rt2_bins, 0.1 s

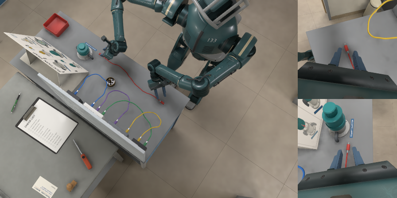R 397 -479 923, 15 -60 -78, -97 -26 1, 32. L 418 -21 923, 34 52 -78, 83 -55 0, 35. Base. Camera 872 188 2431, -25 -16 -95, -59 81 2

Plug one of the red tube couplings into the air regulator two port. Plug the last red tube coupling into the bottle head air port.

0 129 124 120 128 128 124 193 131 132 121 128 128 128 176 128 128 128
